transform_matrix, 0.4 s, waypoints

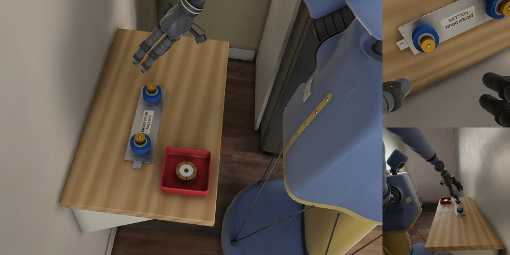R 601 -68 187, 49 15 -86, 33 88 35, 90, tips 0 -57 177, 15 56 178, -15 56 178. Base. Camera 436 722 968, 3 -59 -81, -99 -13 6
matrix: -0.808 0.325 0.492 0.601 0.449 0.880 0.155 -0.068 -0.383 0.346 -0.857 0.187; gripper: 0.090; thumb: 0.000 -0.057 0.177; index: 0.015 0.056 0.178; middle: -0.015 0.056 0.178
base: 0.000 0.000 0.000

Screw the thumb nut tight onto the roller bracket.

matrix: -0.804 0.318 0.502 0.601 0.448 0.880 0.160 -0.068 -0.391 0.354 -0.850 0.189; index: 0.015 0.055 0.178; middle: -0.015 0.055 0.178
